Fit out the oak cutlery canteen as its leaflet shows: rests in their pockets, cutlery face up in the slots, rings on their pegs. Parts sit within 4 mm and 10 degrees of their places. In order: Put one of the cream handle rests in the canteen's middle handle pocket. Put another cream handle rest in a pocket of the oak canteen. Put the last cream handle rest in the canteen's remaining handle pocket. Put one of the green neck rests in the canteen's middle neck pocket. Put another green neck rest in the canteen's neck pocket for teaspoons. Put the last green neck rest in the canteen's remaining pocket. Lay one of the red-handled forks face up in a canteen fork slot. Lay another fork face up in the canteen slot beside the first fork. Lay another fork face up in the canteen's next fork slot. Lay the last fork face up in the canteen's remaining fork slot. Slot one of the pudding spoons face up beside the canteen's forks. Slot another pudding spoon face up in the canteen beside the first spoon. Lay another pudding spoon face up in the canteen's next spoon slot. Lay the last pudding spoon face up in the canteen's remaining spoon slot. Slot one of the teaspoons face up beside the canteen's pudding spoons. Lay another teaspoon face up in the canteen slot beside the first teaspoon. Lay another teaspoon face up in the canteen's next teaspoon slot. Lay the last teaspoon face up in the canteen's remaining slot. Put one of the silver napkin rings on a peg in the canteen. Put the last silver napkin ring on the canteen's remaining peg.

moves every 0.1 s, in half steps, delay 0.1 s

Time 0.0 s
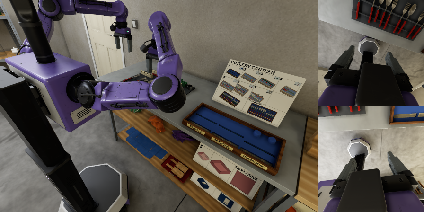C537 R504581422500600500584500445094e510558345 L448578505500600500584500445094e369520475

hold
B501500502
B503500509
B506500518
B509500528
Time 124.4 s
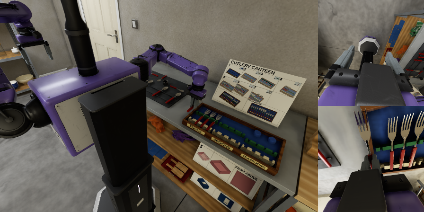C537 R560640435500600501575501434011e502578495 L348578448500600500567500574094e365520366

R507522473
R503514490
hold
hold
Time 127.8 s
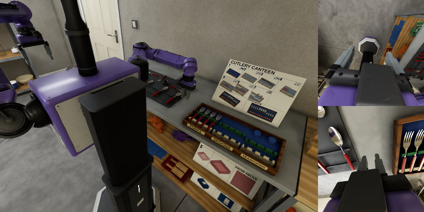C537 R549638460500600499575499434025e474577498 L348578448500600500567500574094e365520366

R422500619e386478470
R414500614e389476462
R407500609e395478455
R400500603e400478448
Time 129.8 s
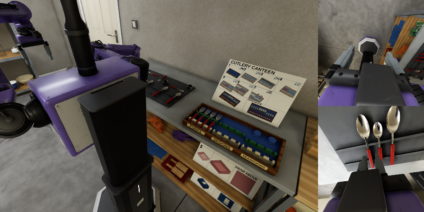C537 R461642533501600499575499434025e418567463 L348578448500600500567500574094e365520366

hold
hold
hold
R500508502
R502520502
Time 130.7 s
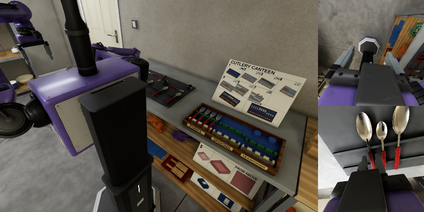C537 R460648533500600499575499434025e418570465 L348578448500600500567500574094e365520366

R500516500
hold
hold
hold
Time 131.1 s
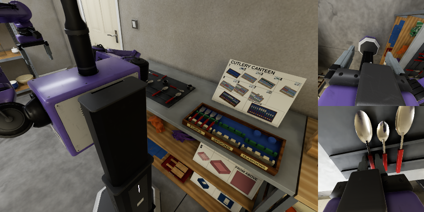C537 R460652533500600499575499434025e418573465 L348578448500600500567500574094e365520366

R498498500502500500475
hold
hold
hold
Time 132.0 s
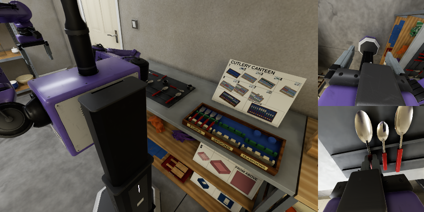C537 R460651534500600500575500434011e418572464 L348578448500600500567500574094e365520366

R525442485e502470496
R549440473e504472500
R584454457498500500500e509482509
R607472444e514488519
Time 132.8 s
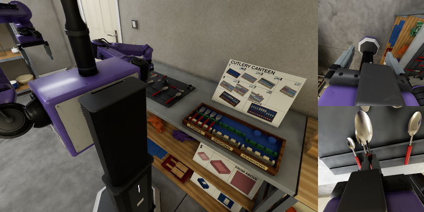C537 R485638520500600500575500434011e421566468 L348578448500600500567500574094e365520366

R623500428e544512554
R620500423e552514557
R616500417e556514556
R611498414e566514557
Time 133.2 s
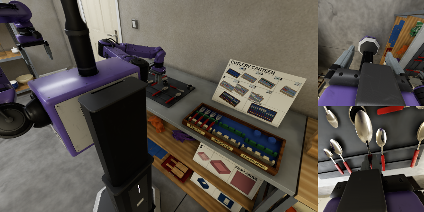C537 R504638510500600500575500434011e429567477 L348578448500600500567500574094e365520366

R607498408e572520557
R604500404e580520556
R600500401e586522553
R598500397e596520550
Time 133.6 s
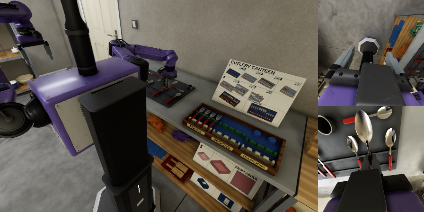C537 R525638492500600500575500434011e441570487 L348578448500600500567500574094e365520366

R595498395e610522547
R593498391500502500500e617522542 Le500498500
R589498390e626522533
R587502388e629522524
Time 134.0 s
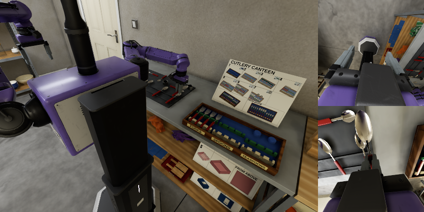C537 R542638474499600500575501434011e459573495 L348578448500600500567500574094e365519366

R582500387e632520514
R582498385e637516501
R580500383e640516489
R578500383e640512477
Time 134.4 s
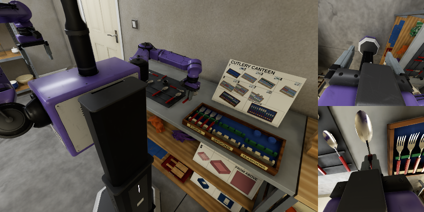C537 R556638454499600500575501434011e482577498 L348578448500600500567500574094e365520366

R578500381e635510467
R578498381
R578498381
R578498381
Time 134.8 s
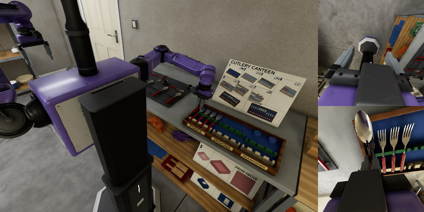C537 R568638436499600500575501434011e507578493 L348578448500600500567500574094e365520366

R578502381
R576506383
R569512396
R559518411
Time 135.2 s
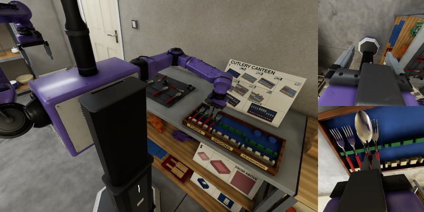C537 R583639413499600500575501434011e528578480 L348578448500600500567500574094e365520366

R542524439
R524526463
R513518487
hold
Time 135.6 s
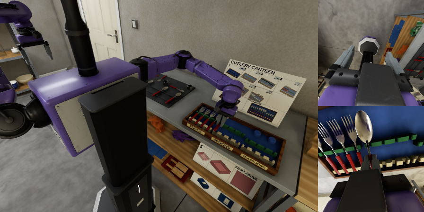C537 R589642403499600500575501434011e538578469 L348578448500600500567500574094e365520366

hold
hold
R500500500
R500502500
R500510502
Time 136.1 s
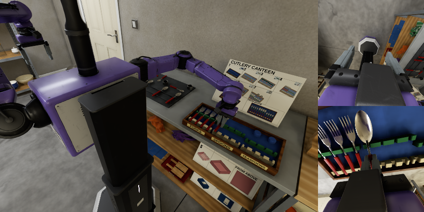C537 R590643402500600500575500434011e539578468 L348578448500600500567500574094e365520366

R500520502
R500524502
R500522500
R500518500
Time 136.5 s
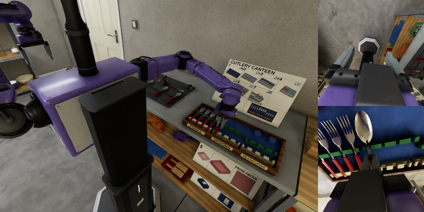C537 R590646403500600500575500434011e539578468 L348578448500600500567500574094e365520366

R500516500
R500514500
R500510500
hold
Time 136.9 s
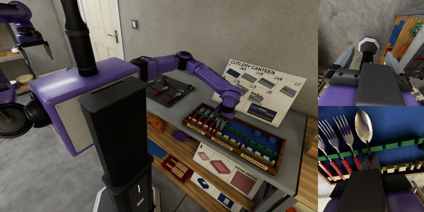C537 R590649403500600500575500434011e539579467 L348578448500600500567500574094e365520366

hold
R500500500500500500514
hold
hold
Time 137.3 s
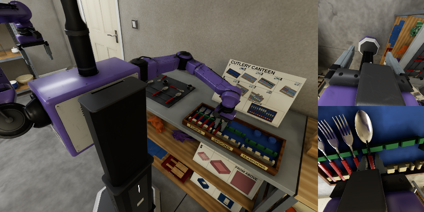C537 R590650403500600500575500434025e539579467 L348578448500600500567500574094e365520366

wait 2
R500494500
R500488500
R500476500
R496466502
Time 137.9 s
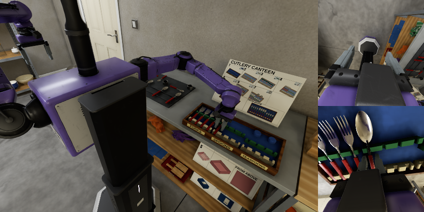C537 R590648403500600500575500434025e539579468 L348578448500600500567500574094e365520366

R486452520
R470446543
R452454574
R436472595
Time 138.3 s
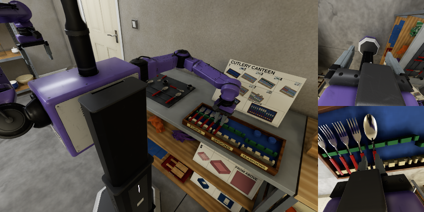C537 R588642406500600500575500434025e536578471 L348578448500600500567500574094e365520366

R425488609
R422498613
R422500613
R422502613
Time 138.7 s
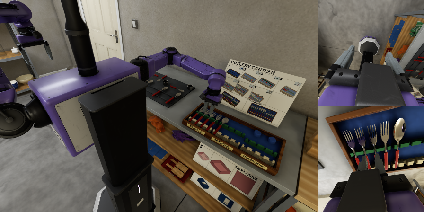C537 R577638423501600499575499434025e521579486 L348578448500600500567500574094e365520366

R424500615
R424500615
R422500615
R422502613
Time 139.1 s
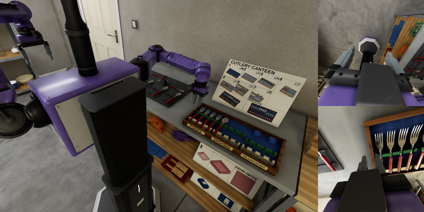C537 R562638445501600499575499434025e499579496 L348578448500600500567500574094e365520366

R422500613e364486509
R419500611e369486496
R417500611e370484486
R415500610e375482477
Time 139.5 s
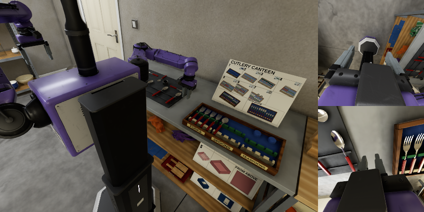C537 R549638464500600499575499434025e475577498 L348578448500600500567500574094e365520366

R415500610
R413500606
R411502604500498502500e397480457
R408500600e404480452
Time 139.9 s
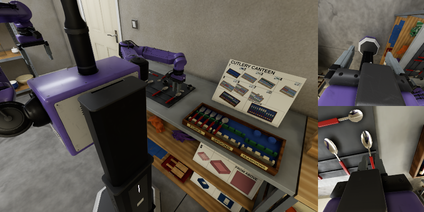C537 R534638483500600499575499434025e453573493 L348578448500600500567500574094e365519366

R404500597e414482449
R399498593e422478446
R395498588e426482444
R392500580e429486441
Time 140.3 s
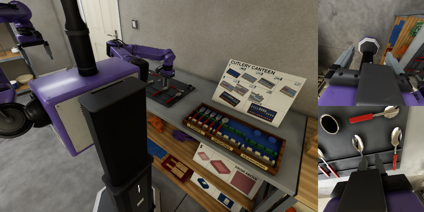C537 R517638499500600499575499434025e438570485 L348578448500600500567500574094e365520366

R385500571e435486439
R380500563e437488434
R377502553
R377506549
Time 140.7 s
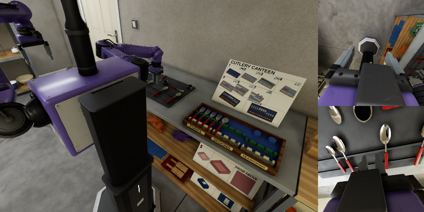C537 R497638512500600499575500434025e426568474 L348578448500600500567500574094e365520366

R388512544e462496448
R406518538
R434524525
R459524514
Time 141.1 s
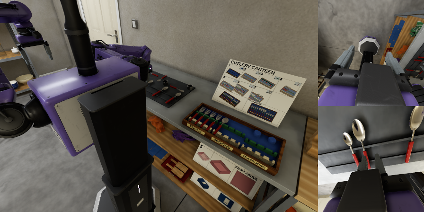C537 R479640519500600499575500434025e419567465 L348578448500600500567500574094e365520366

R483516506
R494508503
hold
hold
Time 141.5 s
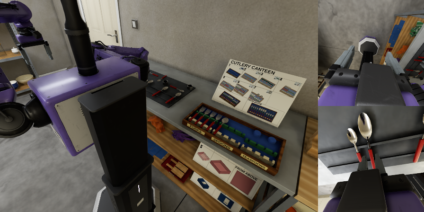C537 R475643521500600499575500434025e418568463 L348578448500600500567500574094e365520366

hold
R500510500
R500520500
R500536500
R502542502e501526506
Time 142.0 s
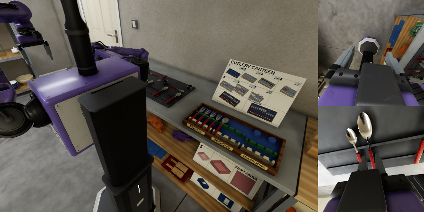C537 R475645521499600500575500434025e418568463 L348578448500600500567500574094e365520366

R502540500e498528502
R502528500
R500514500
hold
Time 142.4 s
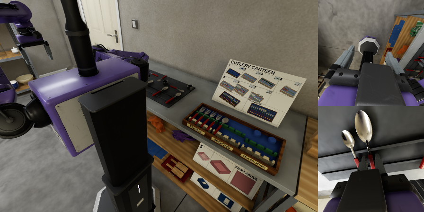C537 R475651521499600499575500434025e418573464 L348578448500600500567500574094e365520366

hold
hold
R500500500500500498475
hold
hold
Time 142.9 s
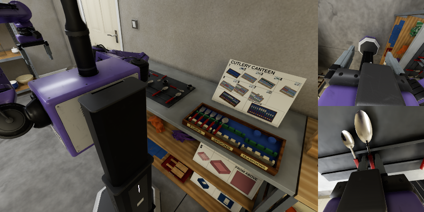C537 R475652521500600500575500434020e418573465 L348578448500600500567500574094e365520366

hold
R500496500
R500488500
R500472500
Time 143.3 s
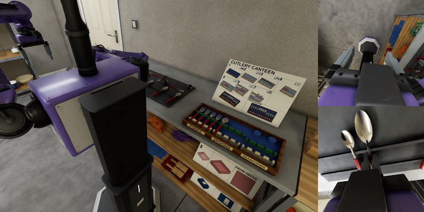C537 R475652521500600499575499434011e418573464 L348578448500600500567500574094e365520366

R500456498
R513444493e502472498
R536438480e504470502
R569446464e514478517
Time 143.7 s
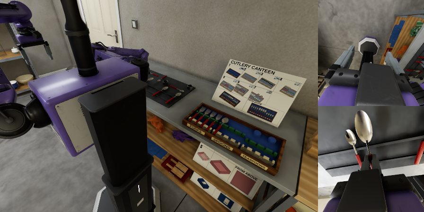C537 R476644520500600500575500434011e418569463 L348578448500600500567500574094e365520366

R597464449e524490534
R616484439e538500550
R626496436500500500500e549510563
R628500434e558512568
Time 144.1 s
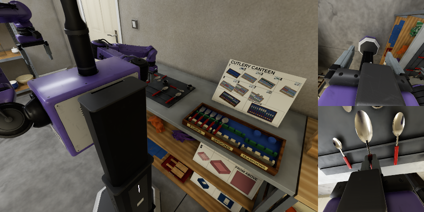C537 R490638513500600500575500434011e421567468 L348578448500600500567500574094e365520366

R625498432e568516571
R623498428e574518571
R620500423e584518569
R618500419e592522567
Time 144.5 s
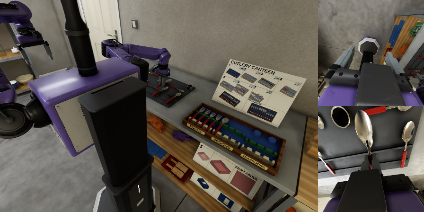C537 R514638500499600500576501434011e432569480 L348578448500600500567500574094e365520366

R613500411e599522562
R609500408e602524555
R604498402e610522549
R600500399e617524542
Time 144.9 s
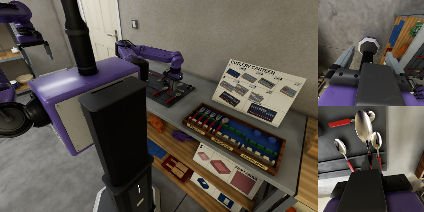C537 R532638487499600500576500434011e449572491 L348578448500600500567500574094e365520366

R595498393498502500500e626522533
R593500391e631520524
R591500388e636518514
R586500386e639516499
